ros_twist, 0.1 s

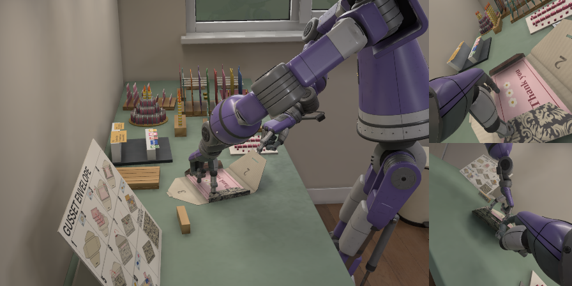R 291 -56 49, 24 24 -94, 65 68 34, 0, tips 33 78 94, 29 109 121, 5 40 64, -10 38 59. L 452 145 23, -2 3 -100, -67 74 4, 50, tips 15 -2 124, 15 -91 125, 6 -44 74, -10 -40 66. Base. Camera 104 1533 730, 21 -90 -37, -97 -22 -1

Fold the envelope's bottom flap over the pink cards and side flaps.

right_twist: {linear: {x: 0.096, y: 0.067, z: -0.025}, angular: {x: 0.00, y: 0.00, z: 0.00}}
right_gripper: {position: 0.000}
right_thumb: {thumb_x: 0.000, thumb_y: 0.000, thumb_z: 0.000}
right_index: {index_x: 0.000, index_y: 0.000, index_z: 0.000}
right_middle: {middle_x: 0.000, middle_y: 0.000, middle_z: 0.000}
right_ring: {ring_x: 0.000, ring_y: 0.000, ring_z: 0.000}
left_twist: {linear: {x: 0.000, y: 0.000, z: 0.000}, angular: {x: 0.00, y: 0.00, z: 0.00}}
left_gripper: {position: 0.035}
left_thumb: {thumb_x: 0.000, thumb_y: 0.000, thumb_z: 0.000}
left_index: {index_x: 0.005, index_y: 0.010, index_z: 0.003}
left_middle: {middle_x: 0.000, middle_y: 0.000, middle_z: 0.000}
left_ring: {ring_x: 0.000, ring_y: 0.000, ring_z: 0.000}
cmd_vel: {linear: {x: 0.000, y: 0.000}, angular: {z: 0.00}}
